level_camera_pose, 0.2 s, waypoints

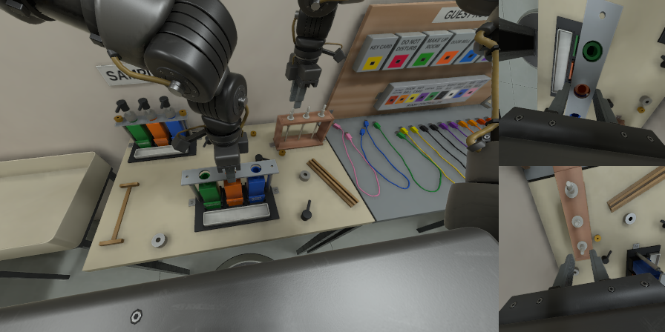R 149 315 488, 0 100 0, 21 0 -98, 29. L -48 355 243, 0 100 0, -15 0 99, 43. Base. Camera 1315, 0 81 58, 100 0 0
R537579372500600500521500402029 L488589311500600500485500599043 B500500500

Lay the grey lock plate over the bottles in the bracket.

L488590311500600500486500599038
